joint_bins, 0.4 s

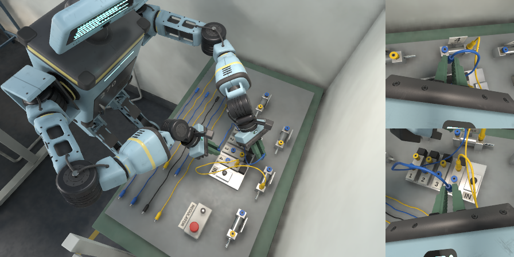R joints 122 31 -103 108 -128 53 63, 589 -46 121, 60 34 -73, 49 -87 1, 11. L joints 116 11 -97 63 -115 49 43, 740 17 122, 63 -24 -74, -35 -94 0, 11. Torso joints 405. Base. Camera 719 -430 939, -26 44 -86, 87 49 -1

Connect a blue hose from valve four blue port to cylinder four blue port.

120 114 127 95 135 116 112 0 117 104 135 71 145 114 90 0 128 128 128 128
